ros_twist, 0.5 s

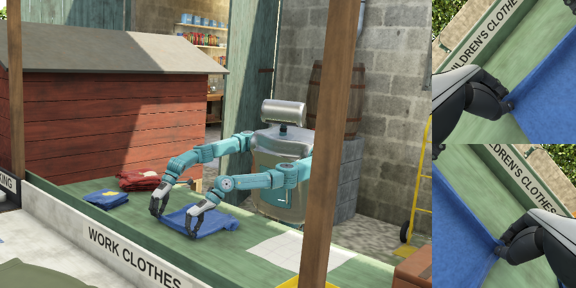R 786 -123 31, 7 0 -100, 98 17 7, 0, tips 16 42 123, 19 57 125, 4 55 124. L 789 105 30, 7 -1 -100, -98 18 -7, 0, tips 18 -43 123, 22 -57 126, 4 -54 124. Base. Camera 1865 1278 718, -69 -69 -20, -72 69 6

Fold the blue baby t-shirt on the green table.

right_twist: {linear: {x: -0.003, y: -0.001, z: -0.014}, angular: {x: 0.00, y: 0.00, z: 0.00}}
right_gripper: {position: 0.000}
right_thumb: {thumb_x: 0.000, thumb_y: 0.000, thumb_z: 0.000}
right_index: {index_x: 0.000, index_y: 0.000, index_z: 0.000}
right_middle: {middle_x: 0.000, middle_y: 0.000, middle_z: 0.000}
left_twist: {linear: {x: -0.004, y: -0.001, z: -0.014}, angular: {x: 0.00, y: 0.00, z: 0.00}}
left_gripper: {position: 0.001}
left_thumb: {thumb_x: 0.000, thumb_y: 0.000, thumb_z: 0.000}
left_index: {index_x: 0.000, index_y: 0.000, index_z: 0.000}
left_middle: {middle_x: 0.000, middle_y: 0.000, middle_z: 0.000}
cmd_vel: {linear: {x: 0.000, y: 0.000}, angular: {z: 0.000}}
